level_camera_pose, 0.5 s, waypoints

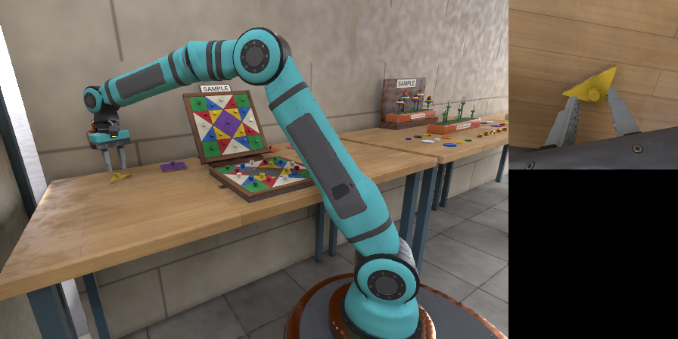R -483 241 874, 0 100 0, -62 0 -78, 36. Camera 286, -1 29 96, 100 4 0
R379560468500600500438500422036

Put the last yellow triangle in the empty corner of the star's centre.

R379566468500600500438500422036
